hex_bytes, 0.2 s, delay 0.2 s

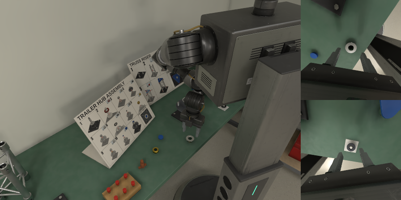R 420 820 1014, 0 100 -1, 36 0 93, 50. L 173 821 758, 0 100 0, 84 0 -55, 62. Base. Camera 885, -3 62 78, 100 4 0

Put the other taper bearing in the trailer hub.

8008008008008008008AD7F88008C98008007F1709800800800
